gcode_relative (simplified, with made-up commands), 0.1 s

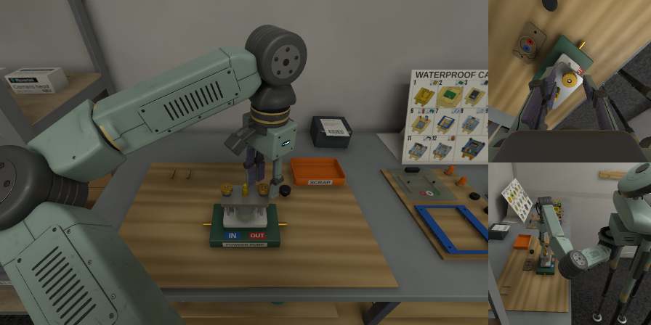R 586 -42 1024, 0 0 -100, -79 -62 0, 44. Base. Head 0 39. Camera 242 0 1356, 78 0 -63, 0 -100 0

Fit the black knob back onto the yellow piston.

G91 G1 X6.1 Y-4.0 Z4.0 A0.0 B0.0 C5.2 S46.3
